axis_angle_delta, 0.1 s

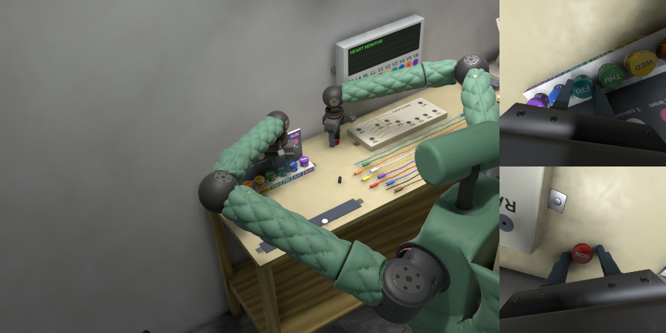R 787 -363 14, 0 0 -100, -34 94 0, 51. L 796 -60 51, 0 0 -100, 80 60 0, 37. Base. Camera -366 1003 1279, 63 -49 -61, -68 -72 -12

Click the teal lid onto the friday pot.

right position: 0.0 0.0 0.0; rotation: -0.59 0.35 -0.73 0.7; gripper: 2.6
left position: 0.0 0.0 -0.1; rotation: 0.84 0.54 0.03 0.1; gripper: 5.2
base: 0.0 0.0 0.0
